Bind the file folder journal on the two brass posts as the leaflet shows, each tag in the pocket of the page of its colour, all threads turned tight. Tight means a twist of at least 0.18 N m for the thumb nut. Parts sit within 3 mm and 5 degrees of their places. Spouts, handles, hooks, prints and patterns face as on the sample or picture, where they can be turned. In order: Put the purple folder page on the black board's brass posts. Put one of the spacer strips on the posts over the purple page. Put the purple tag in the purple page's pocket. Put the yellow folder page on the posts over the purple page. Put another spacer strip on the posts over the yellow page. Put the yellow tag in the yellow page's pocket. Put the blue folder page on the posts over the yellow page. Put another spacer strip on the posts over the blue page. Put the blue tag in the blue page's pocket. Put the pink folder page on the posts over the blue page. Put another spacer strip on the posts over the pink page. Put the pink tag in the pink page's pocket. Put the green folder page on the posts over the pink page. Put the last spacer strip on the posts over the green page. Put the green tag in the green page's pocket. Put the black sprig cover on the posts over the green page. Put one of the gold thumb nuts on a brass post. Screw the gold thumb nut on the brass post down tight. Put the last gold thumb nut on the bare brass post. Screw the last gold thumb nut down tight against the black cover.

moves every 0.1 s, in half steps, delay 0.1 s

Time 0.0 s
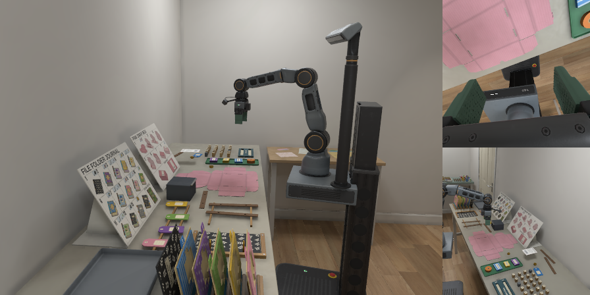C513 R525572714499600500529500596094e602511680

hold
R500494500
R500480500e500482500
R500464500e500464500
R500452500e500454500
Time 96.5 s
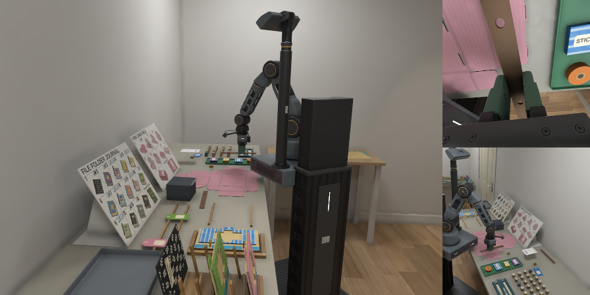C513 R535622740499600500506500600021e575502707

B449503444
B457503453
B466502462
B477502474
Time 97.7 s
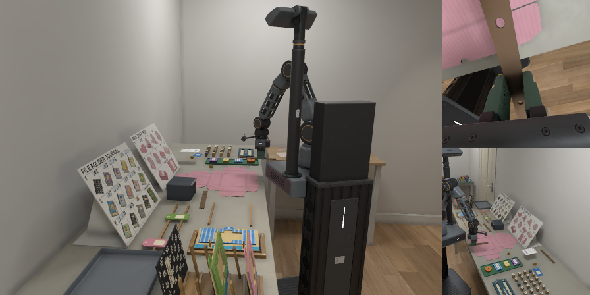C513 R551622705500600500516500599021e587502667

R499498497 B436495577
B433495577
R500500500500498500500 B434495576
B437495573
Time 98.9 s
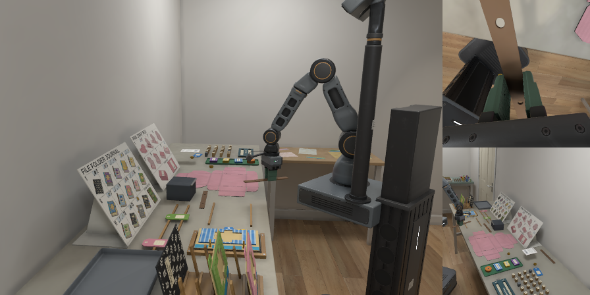C513 R554622620500600500470500595021e601502605

R500500500
hold
hold
hold
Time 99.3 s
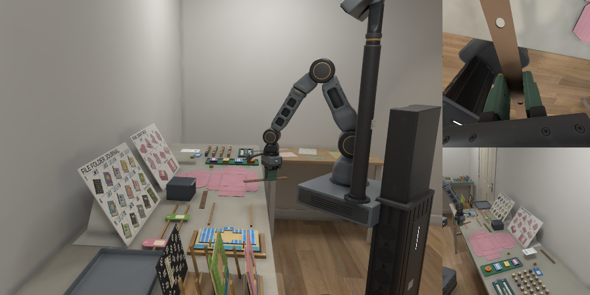C513 R554622620500600500470500596021e600502605

R493500481500502500500 B500500500
R484502458500504500500
R473506432500506500500
R463508412500508500500
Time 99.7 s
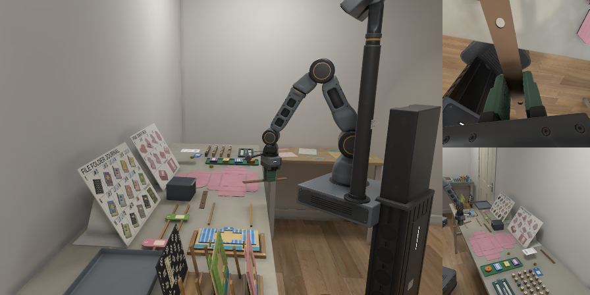C513 R552622614500600500472500596021e598503602

R459508401500510500500
R458508397498510501500
R458508397498510501500
R457508398498510501500
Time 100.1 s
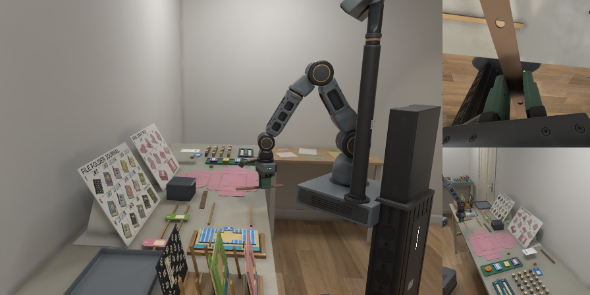C513 R543624593500600500479500598021e592506593

R457508398500510500500
R457508398500510500500
R458506397498510501500
R457508395498510501500
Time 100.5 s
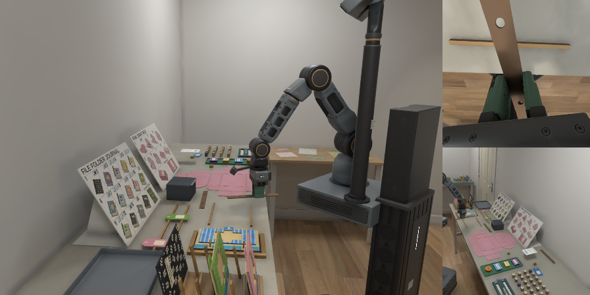C513 R534626571500600501487499599021e586511582

R457508398498510501500
R457508398500510500500
R456508396500510500500
R457508395498510501500
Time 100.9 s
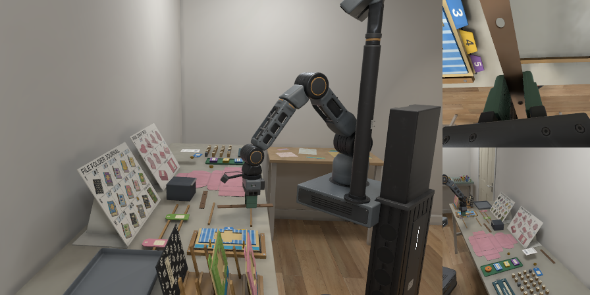C513 R526627549500600501494499600021e581519571

R457508398498510501500
R458508399498510501500
R457508398498510501500
R460508403500510500500
